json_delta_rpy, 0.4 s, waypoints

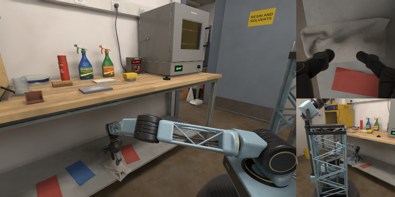R 846 -328 268, 0 -1 -100, 70 -71 1, 45, tips 0 -35 176, 30 124 157, 0 33 178, -30 125 157. Camera 494 541 1053, 11 -95 -30, -99 -11 0

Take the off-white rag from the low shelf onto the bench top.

{"arm": {"position": {"x": 33.6, "y": -33.7, "z": -7.3}, "rotation": {"roll": 0.0, "pitch": -0.4, "yaw": 0.5}, "grip": 0.30, "thumb": {"thumb_x": 0.0, "thumb_y": -0.2, "thumb_z": -0.1}, "index": {"index_x": 0.0, "index_y": 0.3, "index_z": -0.3}, "middle": {"middle_x": 0.0, "middle_y": -0.2, "middle_z": 0.0}, "ring": {"ring_x": 0.0, "ring_y": -0.4, "ring_z": 0.4}}}
